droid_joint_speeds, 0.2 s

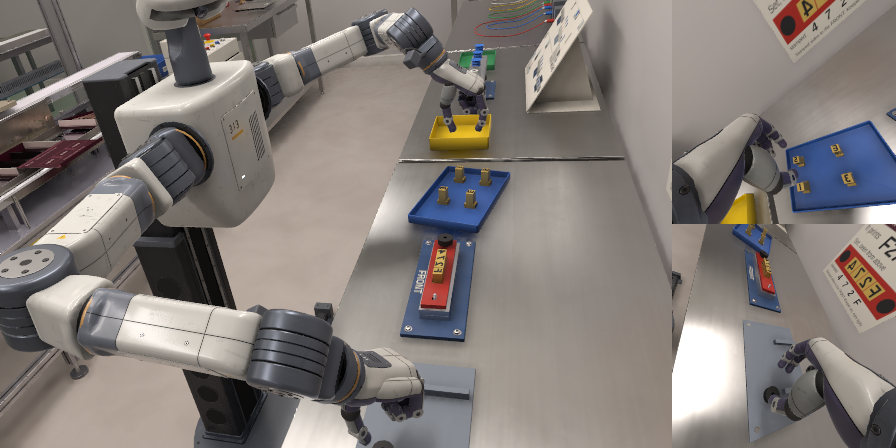R joints 115 83 -119 81 127 -68 -65, 493 -502 57, 0 0 -100, 58 82 0, 43, tips 15 18 124, 24 76 125, 6 76 125, -10 40 66, -22 39 59. L joints 101 51 -84 116 69 -85 66, 542 177 161, 0 0 -100, -100 0 0, 22, tips 15 -21 124, 15 -73 125, 6 -43 74, -10 -40 66, -21 -39 60. Torso joints 652. Base. Camera 639 -942 612, -30 81 -51, 95 27 -14

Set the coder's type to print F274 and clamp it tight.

[-0.15, -0.06, -0.02, -0.24, 0.15, -0.04, -0.34, 0.55, 0.000, 0.000, 0.000, 0.000, 0.000, 0.000, 0.000, 0.000, 0.000, 0.000, 0.000, 0.000, 0.000, 0.000, 0.000, 0.00, 0.00, 0.00, 0.00, 0.00, 0.00, 0.00, 0.77, 0.000, 0.000, 0.000, 0.000, 0.000, 0.000, 0.000, 0.000, 0.000, 0.000, 0.000, 0.000, 0.000, 0.000, 0.000, 0.000, 0.000, 0.000, 0.00]
